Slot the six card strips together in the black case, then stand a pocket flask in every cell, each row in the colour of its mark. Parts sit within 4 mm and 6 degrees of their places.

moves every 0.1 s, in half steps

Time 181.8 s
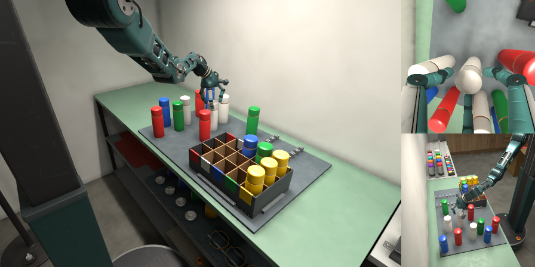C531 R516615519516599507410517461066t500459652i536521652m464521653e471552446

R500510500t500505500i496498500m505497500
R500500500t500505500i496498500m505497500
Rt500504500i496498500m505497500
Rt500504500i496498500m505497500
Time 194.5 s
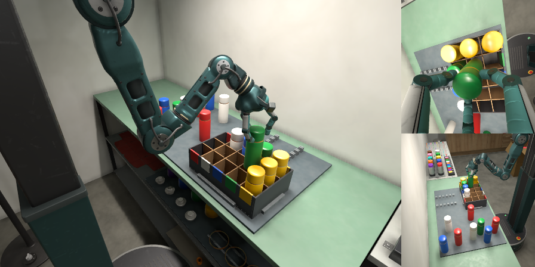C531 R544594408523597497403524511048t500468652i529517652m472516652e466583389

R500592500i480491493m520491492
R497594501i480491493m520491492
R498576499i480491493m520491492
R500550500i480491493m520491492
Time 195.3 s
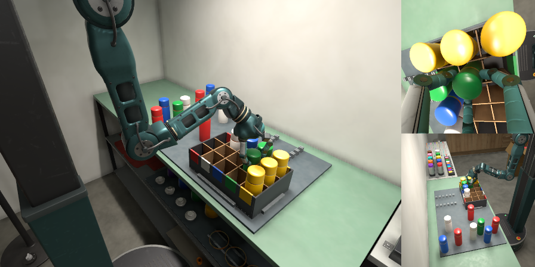C531 R544616408523597497403523511048t500468652i529517652m472516652e457584384

Ri480491493m520492492
Rt500510497i485493495m515494495
R501500498t500503499i495498499m505498499
Rt500499500i501500500m499500500
Rt500499500
Rt500498500i501501500m499501500
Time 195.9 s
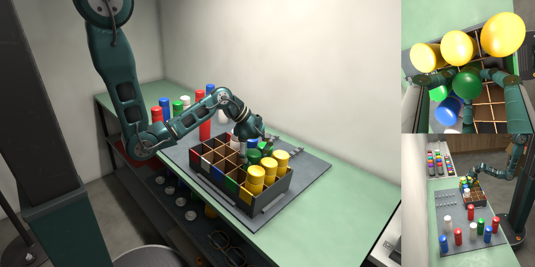C531 R544616408523597498403523511053t500465652i531518653m470517653e457584384

Rt500498500i502501500m498501500
Rt500494500i505503500m494504500
R500498500t500489501i509505500m489506500
R499494502m491505500
R499476502
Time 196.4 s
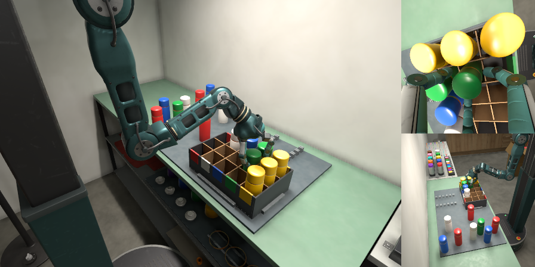C531 R544616408523597498403523511071t500455653i538522653m462522653e457584384

R497456505t500498500
R484438524
R468434549500498500500
R446454580499496502500
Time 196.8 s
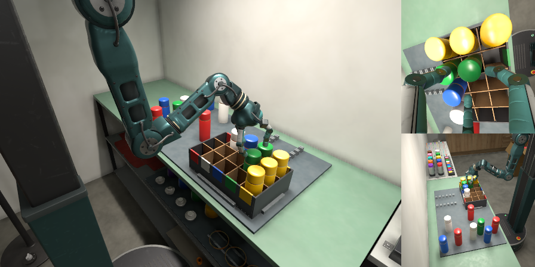C531 R541605413524597498403524511076t500454653i540523653m460523653e460584387

R432480605501496503500
R425498615500494504500
R424500617
R425500615501494503500
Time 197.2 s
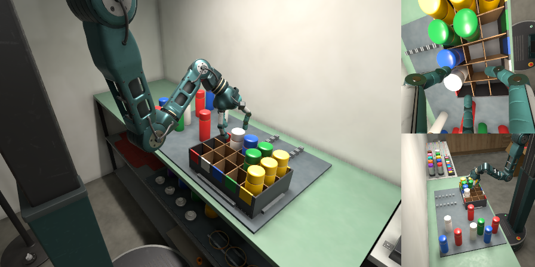C531 R527602435522597498403522507076t500454653i540523653m460523653e460583393

R423502614501494503500
R422502616501494503500
R424500617501494503500
R425500615500494504500
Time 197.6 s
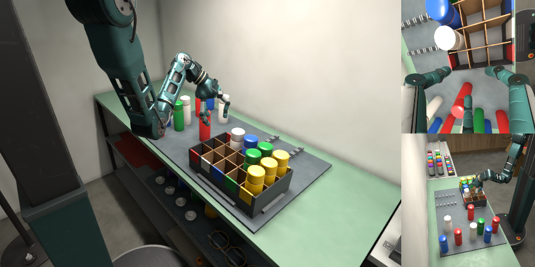C531 R511603459522598499402522504076t500454653i540523653m460523653e460580405

R425500615500494504500
R425500615
R423500614501496503500
R423498614501494503500
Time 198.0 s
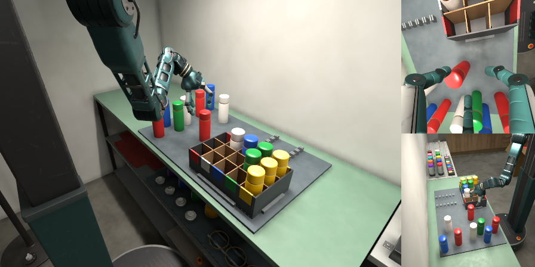C531 R495603483520598499402520500076t500454653i540523653m460523653e457574422

R423498614501494503500
R425500615503494504500
R426500613503494504500
R435500599501494503500
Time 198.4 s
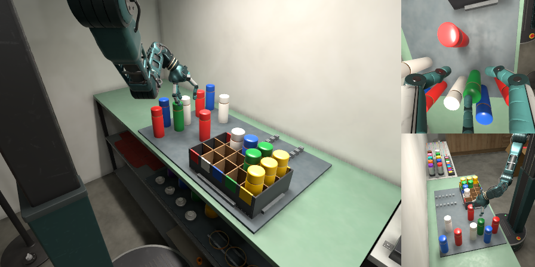C531 R480603506518598500402518496076t500454653i540523653m460523653e451561440

R447502579
R469512547
R485522522502498501500
R497520505
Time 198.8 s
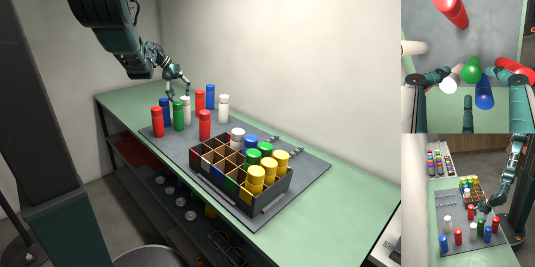C531 R472605518518598500402518495076t500454653i540523653m460523653e447550450

hold
hold
hold
hold
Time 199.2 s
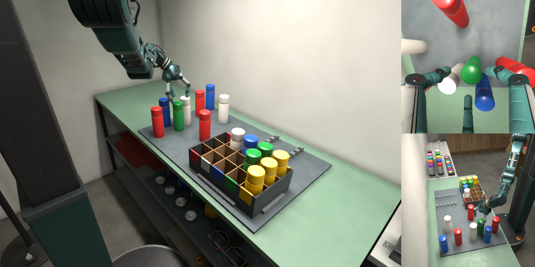C531 R472606518518598501402518494076t500454653i540523653m460523653e447550450

R499522497t500506500i496497500m505497500
R499544497
R499554497t500506500i495497500
R499548502t500506500i495497500m505497500
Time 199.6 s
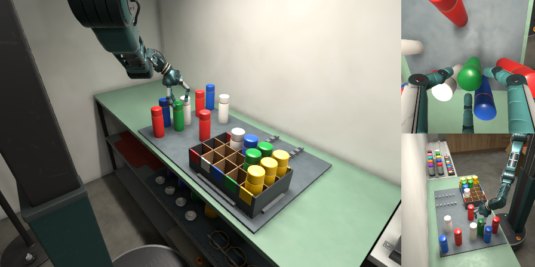C531 R472613517518598501402518494066t500459653i536521653m464521653e447549451

R499532502t500506500i495497500m505497500
Rt500506500i495497500m505497500
Rt500506500i495497500m505497500
Rt500506500i495497500m505497500
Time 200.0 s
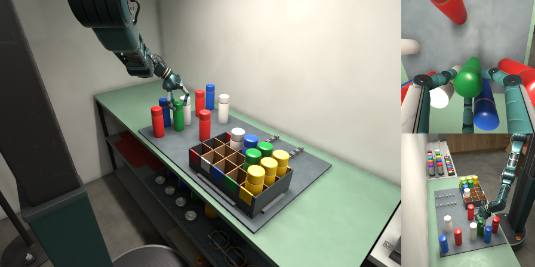C531 R471617518518598501402518494053t500466653i531518653m470518653e447547452

Rt500501500i499500500m505497500
Rt500504499i496498499m504498499
Rt500509497i489493496m510494496
Rt500515495i482489493m516491493
R500496500t500516494i480488492m519489492
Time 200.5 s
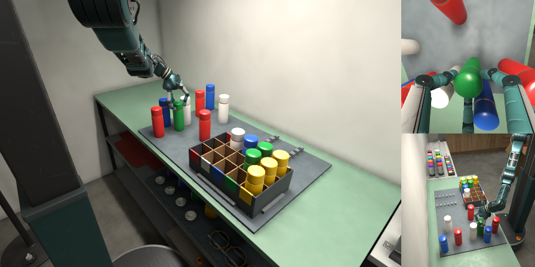C531 R472617518518598501402518494048t500468653i529517653m472516653e447547452

R500490500
R500472500
R502450496
R505414489
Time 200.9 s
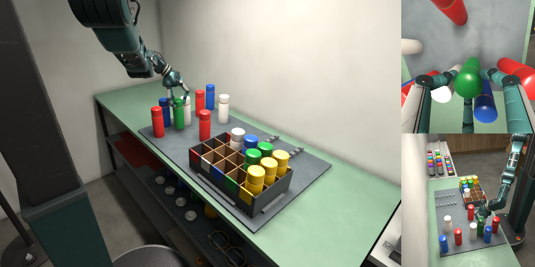C531 R472612518518598501402518494048t500469652i529517653m472516653e447549450

R511390477
R526394450499502502500
R539414423499504502500
R551446398500506500500
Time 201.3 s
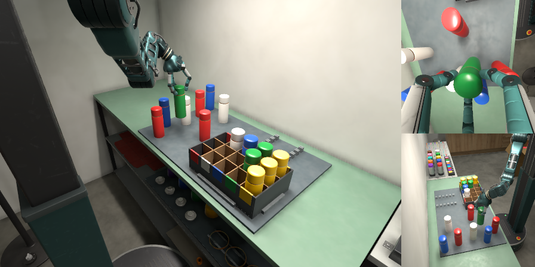C531 R476592509517599501402517495048t500469652i529517653m472516653e450557444

R560472385498506499500
R564492376498506499500
R565498374498506499500
R563502373
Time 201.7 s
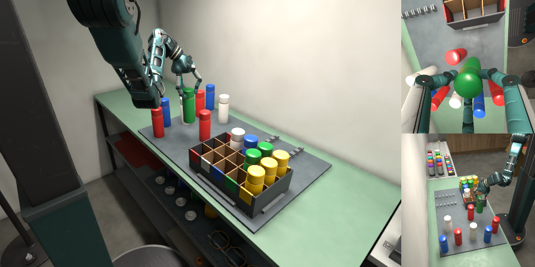C531 R488588484517599501401517499048t500469652i529517653m472516653e456570429

R564502371498506499500
R566502372498506499500
R566502372498506499500
R565502374498506499500
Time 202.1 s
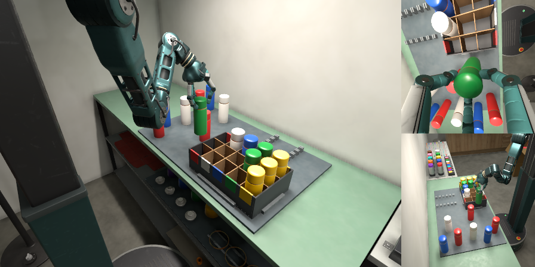C531 R501588458517599500401517503048t500469652i529517653m472516653e460578411

R565502374498506499500
R564502376498506499500
R563502373498506499500
R562500375500506500500
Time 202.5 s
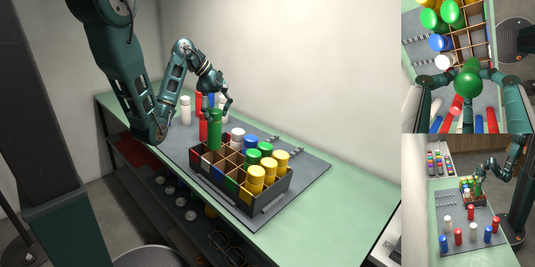C531 R514589432516599499402516507048t500469652i529517653m472516653e461582396

R562500375500506500500
R563502377
R559502382498504499500
R548500405498504499500
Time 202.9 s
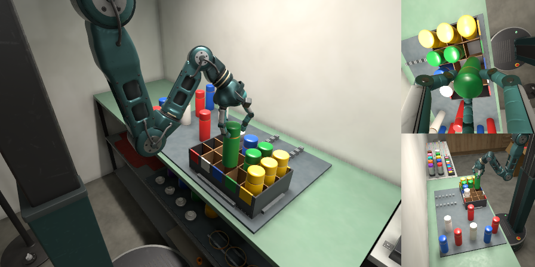C531 R527589407516599499402516510048t500469652i529517653m472516653e461584387

R534500434499504497500
R518500467
R506500487
hold
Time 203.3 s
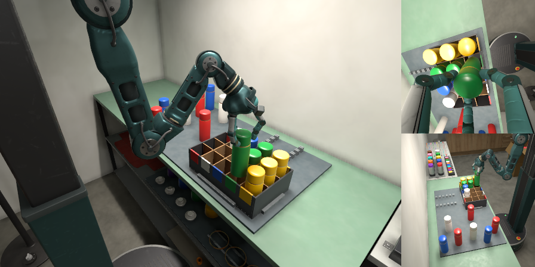C531 R531590398516599499402517511048t500469652i529517653m472516653e462584385

hold
hold
R502518501499500502500
R504542500
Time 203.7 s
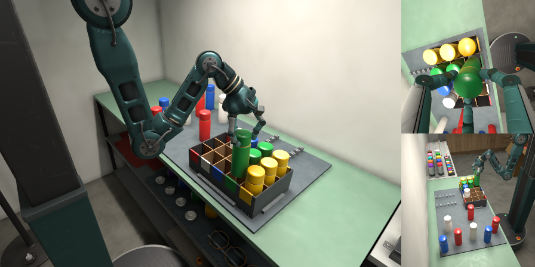C531 R531591398516599498402516511048t500469652i529517653m472516653e461584385

R502574501501500503500
R500594500
R498594499
R500576500
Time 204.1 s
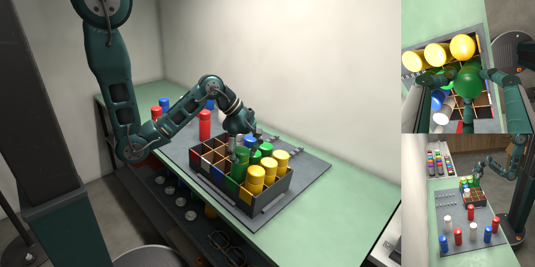C531 R532608398515599499402515511048t500469652i529517653m472516653e451584381

R500552500
R500532500
R500514500
hold
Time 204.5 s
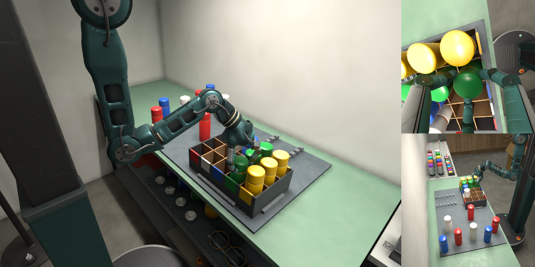C531 R532616398515599499402515511048t500469652i529517653m472516653e447584380

hold
R500500500t500507498i490494497m510495497
Rt500501500i499500500m501500500
Rt500499500i501500500m499500500
Rt500499500i501501500m499501500
Rt500498500i502501500m498501500
Rt500498500i502501500m498501500
Rt500491500i507504500m493504500
R500494500t500488500i509505500m490506500
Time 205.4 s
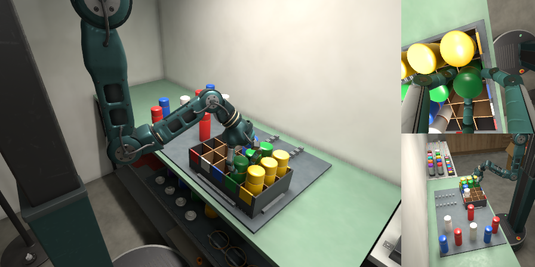C531 R532616398515599499402515511058t500464653i533519653m468518653e447584380

R500478500
R497458505
R486442524500496500500
R471438546500492500500
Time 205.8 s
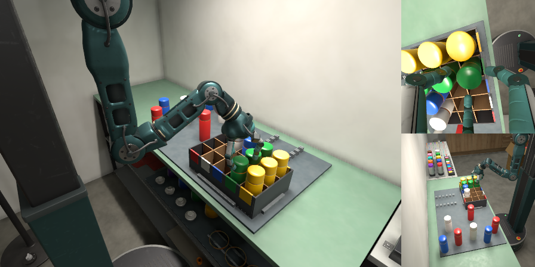C531 R531608400515599499402516511076t500454653i540523653m460523653e450584381

R452458577500488500500
R440482602500486500500
R433496612499484502500
R429500615499482502500
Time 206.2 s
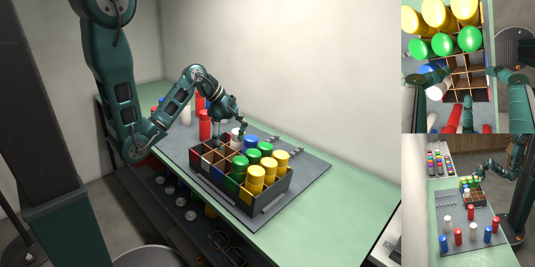C531 R520603418516599500401516501076t500454653i540523653m460523653e451584382

R429502615502482501500
R431502616502482501500
R431500616502482501500
R431500616502482501500
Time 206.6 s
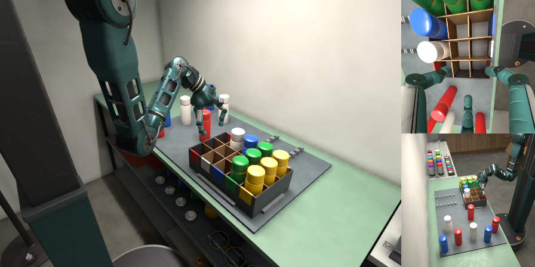C531 R505603442516599502402516489076t500454653i540523653m460523653e454584389

R431500616502482501500
R431500616500482500500
R429500615500482500500
R430500613502482501500
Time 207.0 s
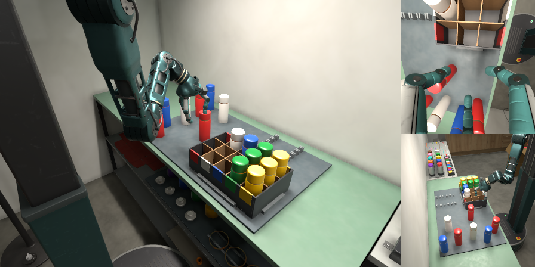C531 R491603466517599503404517476076t500454653i540523653m460523653e455582403

R432500614502482501500
R432500614502482501500
R432500614502482501500
R432500614502482501500
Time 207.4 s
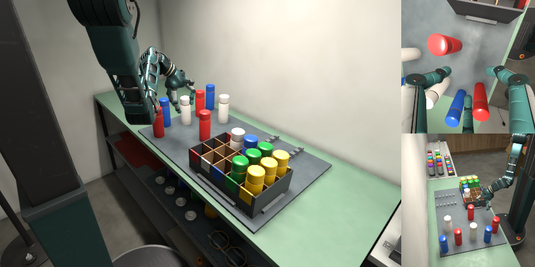C531 R477603489516599506408517465076t500454653i540523653m460523653e451576419

R432498614502482501500
R429498615502482501500
R432500614502482501500
R434500610502482501500
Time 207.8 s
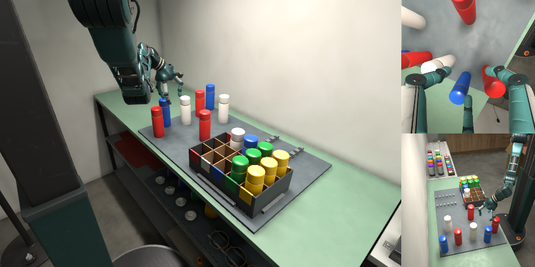C531 R463603512515599508413517453076t500454653i540523653m460523653e445565436

R443500595502486501500
R455500576502488501500
R473512547
R490520522
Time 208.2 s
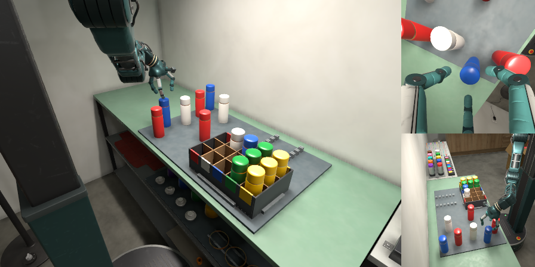C531 R453603529515599509417517446076t500454653i540523653m460523653e440551449

R500516504
R502506501
hold
hold
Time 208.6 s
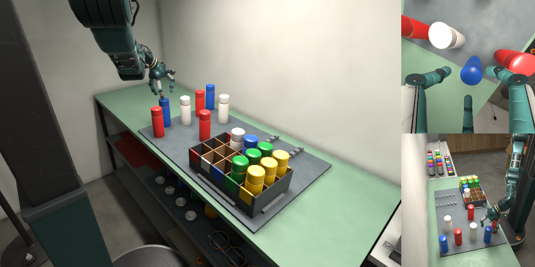C531 R453606529514599509417517446076t500454653i540523653m460523653e440550449

hold
R499522497t500506500i495497500m505497500
R497542496500498500500
R497554496t500506500
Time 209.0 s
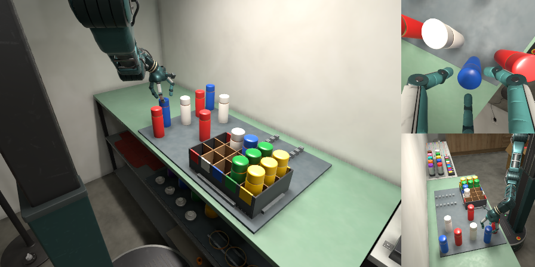C531 R452611529514599509418517446067t500459653i536521653m463521653e440551449

R498550499t500506499i495497499m505497499
R500532500t500506499i495497499m505497499
Rt500506500i495497500m505497500
Rt500504500i496498500m504498500
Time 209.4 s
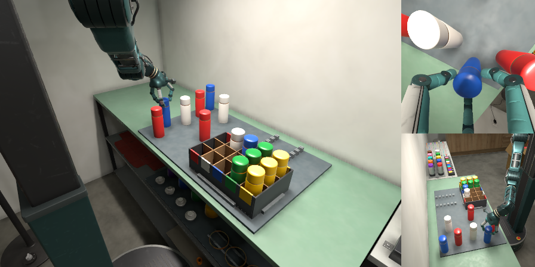C531 R452617529514599509418517446054t500466652i531518652m469518652e440549450

R500500500t500504500i496498500m504498500
Rt500505500i496497500m504497500
Rt500501500i499500500m501500500
Rt500505498i493496498m507496498
R500500500t500511496i486492495m514492495
R500498500t500515494i481489492m519489492
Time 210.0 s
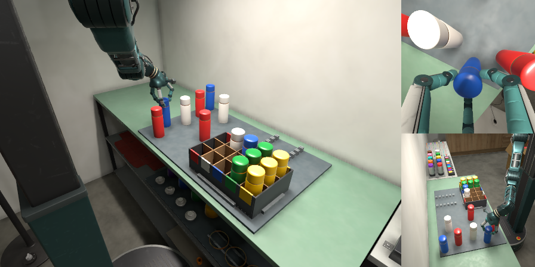C531 R452617529514599510418517446049t500468652i529517652m471517652e440549450

R500490500t500514495
R501474498
R503456493501502498500m517490493
R515442474501504498500
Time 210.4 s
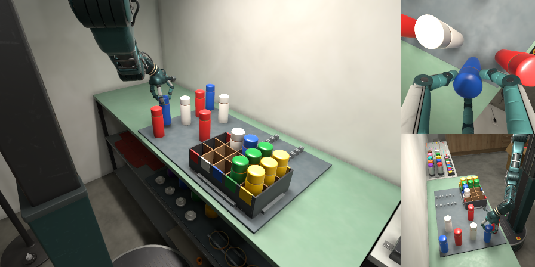C531 R453612528515598510418517446048t500469652i528516652m472516652e440551448

R526434450500508500500
R541444420499512502500
R554458397500516500500
R560474385498518499500
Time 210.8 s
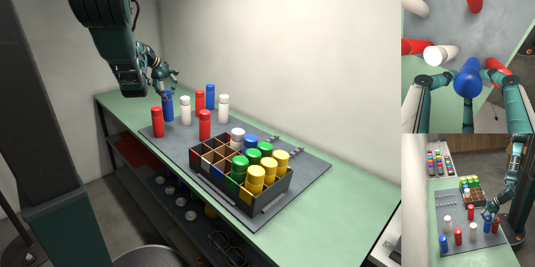C531 R460601514515598509414518452048t500469652i528516652m472516652e444564437

R561476383498518499500
R563478384498518499500
R563478384498518499500
R564478384498518499500
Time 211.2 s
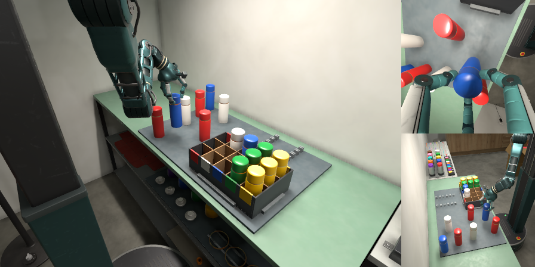C531 R472597490516598507409517463048t500469652i528516652m472516652e449575421

R568476386498518499500
R573476389498520499500
R576476392498520499500
R580476399498520499500
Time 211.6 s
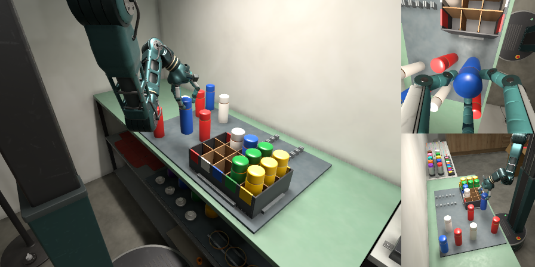C531 R486592467516599505405517475048t500469652i528516652m472516652e454580409

R583474400498520499500
R589472403498522499500
R593472407498522499500
R598472412500522500500
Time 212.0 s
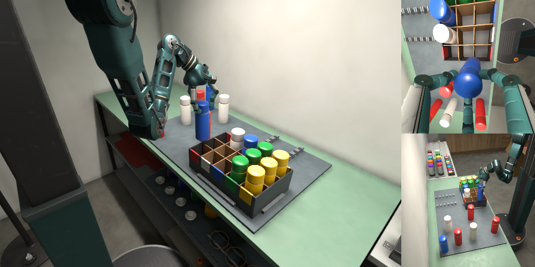C531 R504587447516599502402517489048t500469652i528516652m472516652e460581403

R601472415500522500500
R600472417498522499500
R599474419498520499500
R586496426498518499500
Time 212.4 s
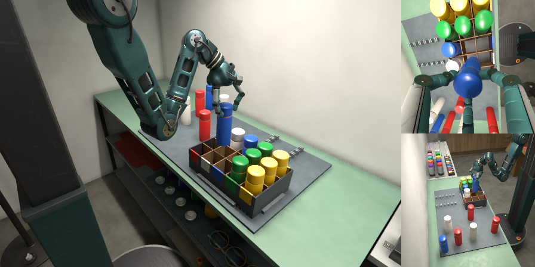C531 R524581430516599500401516504048t500469652i528516652m472516652e470580402

R571522441499516497500
R544540464499510497500
R519542483
R504532495
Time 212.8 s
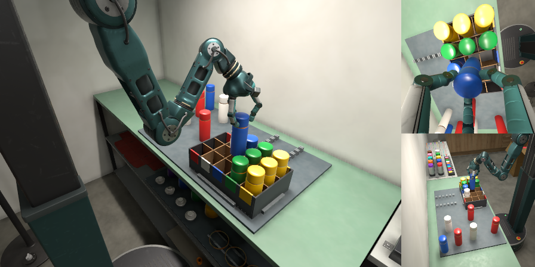C531 R534588421516599498402516511048t500469652i528516652m472516652e470581396

hold
hold
hold
hold
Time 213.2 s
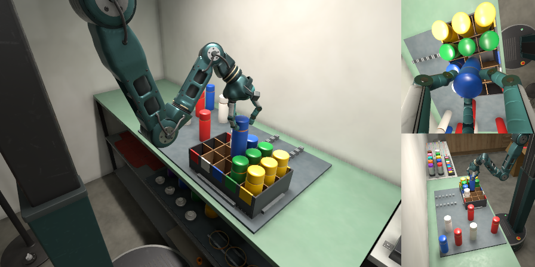C531 R534590421517599498402517511048t500469652i528516652m472516652e469581395

hold
R500520500
R502544501501502503500
R500574500
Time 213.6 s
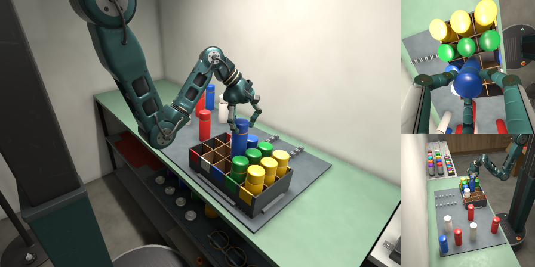C531 R534594421516599498402516511048t500469652i528516652m472516652e467582394

R500592500
R498592499
R498578499
R500552500
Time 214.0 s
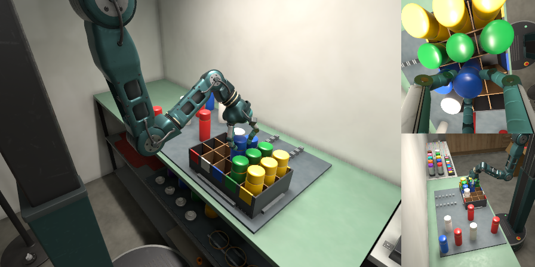C531 R534611421515599498402515512048t500469652i528516652m472516652e460584388

R500532500
R502512501
hold
hold
Rt500507498i491495497m509495497
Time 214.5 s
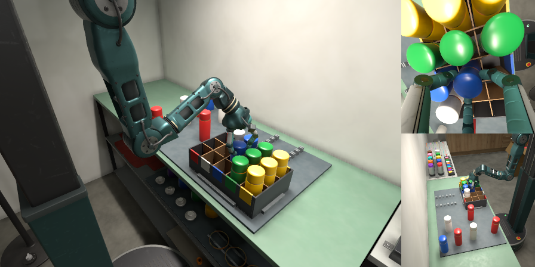C531 R534616421515599499402516512050t500468652i529517652m471517652e458584387

Rt500501500i499500500m501500500
Rt500499500i501500500m499500500
R500502500t500498500i501501500m499501500
Rt500498500i501501500m499501500
Rt500498500i502501500m498501500
R500498500t500492500i507504500m493504500
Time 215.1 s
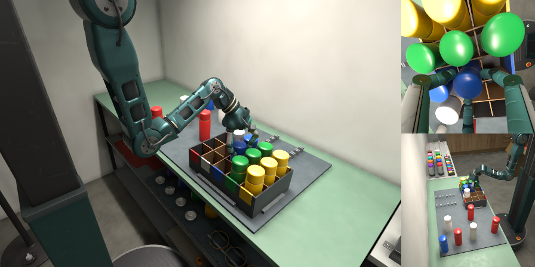C531 R534616421515599499402515512055t500465652i531518652m469518652e458584387

R500494500t500489500i509505500m491505500
R500478500
R498460504500498500500t500495500
R491442523499496502500i502501500
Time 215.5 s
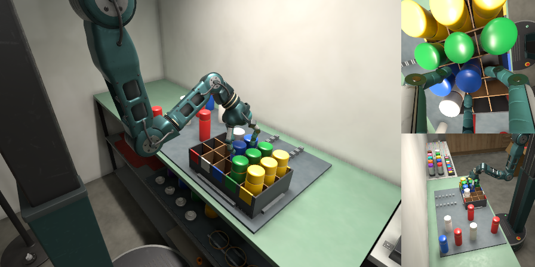C531 R534610422515599499402516511074t500455652i539522652m461523652e459584388

R482434547499494502500
R469450578500490504500t500499500
R457472604500484509500
R451488616499482511500
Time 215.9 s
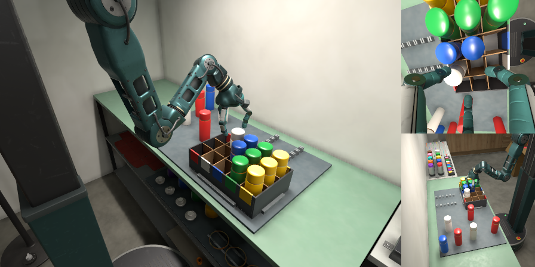C531 R527601439512599499401512503075t500454652i539523652m460523652e465582396

R451490621500482509500
R451490621500484509500
R452490619500484509500
R453490617501482507500
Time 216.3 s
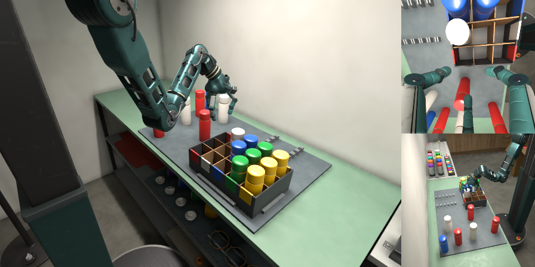C531 R517600463506600500401506491075t500454652i539523652m460523652e468578410

R452490619501482507500
R454490615501484507500
R456494605501484507500
R466512581501488507500
